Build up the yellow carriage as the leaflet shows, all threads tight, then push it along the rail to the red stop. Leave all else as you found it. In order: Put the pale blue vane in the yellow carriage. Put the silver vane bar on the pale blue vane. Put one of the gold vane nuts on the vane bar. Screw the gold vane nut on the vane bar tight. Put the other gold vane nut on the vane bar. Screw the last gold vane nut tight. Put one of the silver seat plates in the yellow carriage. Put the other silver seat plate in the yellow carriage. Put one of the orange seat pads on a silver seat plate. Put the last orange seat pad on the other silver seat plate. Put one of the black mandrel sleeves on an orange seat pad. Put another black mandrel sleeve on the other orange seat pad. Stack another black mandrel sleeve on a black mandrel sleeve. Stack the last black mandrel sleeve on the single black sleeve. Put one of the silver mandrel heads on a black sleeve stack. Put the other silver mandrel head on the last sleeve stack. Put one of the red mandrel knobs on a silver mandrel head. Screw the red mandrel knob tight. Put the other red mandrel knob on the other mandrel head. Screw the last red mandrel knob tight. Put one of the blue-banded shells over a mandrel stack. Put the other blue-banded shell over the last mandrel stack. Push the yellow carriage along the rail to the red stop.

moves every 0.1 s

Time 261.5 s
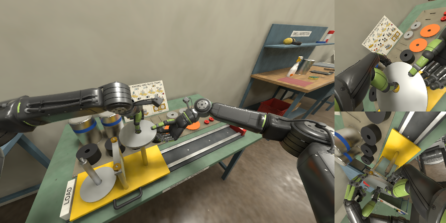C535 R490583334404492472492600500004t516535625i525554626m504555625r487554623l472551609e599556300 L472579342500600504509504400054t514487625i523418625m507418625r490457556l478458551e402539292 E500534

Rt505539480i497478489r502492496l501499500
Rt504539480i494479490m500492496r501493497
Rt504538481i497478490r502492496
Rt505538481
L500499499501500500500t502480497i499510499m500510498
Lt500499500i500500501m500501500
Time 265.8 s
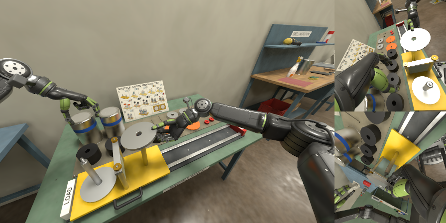C535 R491583334404493472493600500004t516535625i521555626m504554625r487552622l473550609e599556300 L418568339516597482424500435072t515497624i523409626m507409626r490459566l478461559e379550267 E500534

hold
hold
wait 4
R501509502500500507500
R502519504500500512500t501537481i497473486
R504523505500500512500
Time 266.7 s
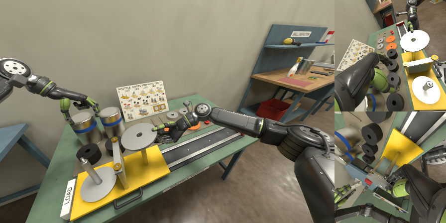C535 R491587335405486472485599500005t515535625i521555626m504554625r487552622l473550609e599563299 L418568339516597482424500435072t515497624i523409626m507409626r490459566l478461559e379550267 E500534

R503520504500501510500e498535495
R501519501500500507500
R500514499
R500507498
R501502498
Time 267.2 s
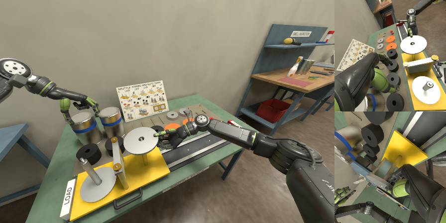C535 R491596337407477472476597501004t515535625i522555626m504554625r487552622l473550609e598574297 L417568339516597482424500435072t515497624i523409626m507409626r490459566l478461559e379550267 E500534

hold
hold
hold
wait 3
R501497499
R501496499
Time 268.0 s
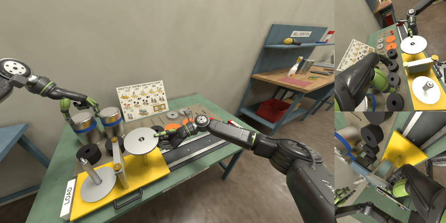C535 R491597337407477472476597501004t515535625i522555626m503554625r487552622l473550609e598575297 L417568339516597482424500435072t515497624i523409626m507409626r490459566l478461559e379550267 E500534

hold
Rt501537482i497472485m501497499
hold
R501499498
R501501498
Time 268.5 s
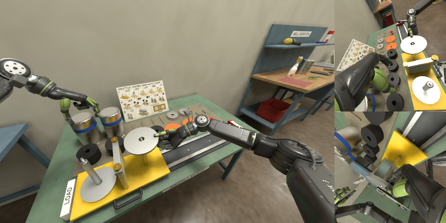C535 R491597336407477472476597501005t515535625i521554626m504555626r487552622l473550609e599574297 L417568339516597482424500435072t515497624i523409626m507409626r490459566l478461559e379550267 E500534

R501503498499500501500
R500503499
R500503499499500501500
R500504498
R501504498499500501500
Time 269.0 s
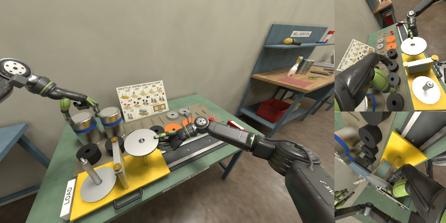C535 R491600336407477472476597499005t515535625i521554626m504555626r487552622l473550609e598576297 L417568339516597482424500435072t515497624i523409626m507409626r490459566l478461559e379550267 E500534

R501504498
R501504499
R500504499
R500503499
R501503499
